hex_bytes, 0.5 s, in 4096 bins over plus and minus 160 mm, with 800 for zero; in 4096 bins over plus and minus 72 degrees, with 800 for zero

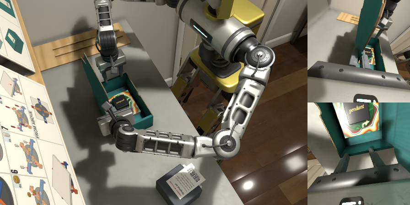R -157 944 772, 0 100 0, -88 0 -48, 60. L -146 848 547, -38 47 80, 90 0 43, 8. Base. Camera 1037, 1 83 56, 100 -2 0

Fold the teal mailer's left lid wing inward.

8008008008008008007497FE7E9801800800800FFF800800800
